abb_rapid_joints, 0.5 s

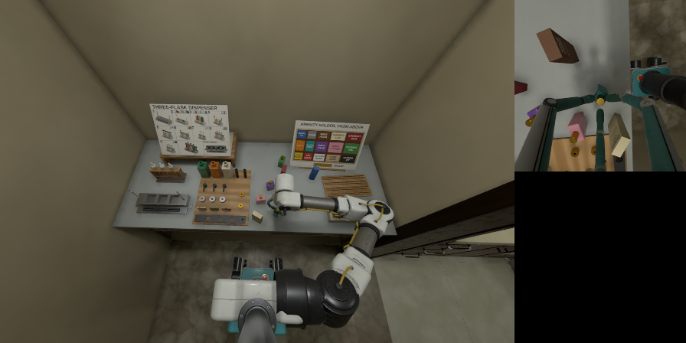R joints 65 44 -80 136 72 -98 -56, 403 -101 101, 0 0 -100, -81 58 0, 25, tips 0 -18 200, 17 10 199, -17 10 199. Torso joints 411. Base. Camera 53 -5 1100, 50 2 -87, 3 -100 0
MoveAbsJ [65.2,44.4,-79.6,135.9,71.6,-97.6,-55.6], vmax, fine, tool0;
g_MoveTo 24.9;
Set_thumb [0.0,-18.3,199.6];
Set_index [16.6,9.6,199.2];
Set_middle [-16.5,9.5,199.5];
Set_torso [411.1];
Set_base [0.0,0.0,0.0];

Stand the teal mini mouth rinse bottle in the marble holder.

MoveAbsJ [63.4,44.2,-81.1,134.8,68.6,-96.2,-56.0], vmax, fine, tool0;
g_MoveTo 0.0;
Set_thumb [0.0,-10.0,199.6];
Set_index [10.3,6.4,199.2];
Set_middle [-10.2,5.3,199.5];
Set_base [0.0,-0.1,0.0];
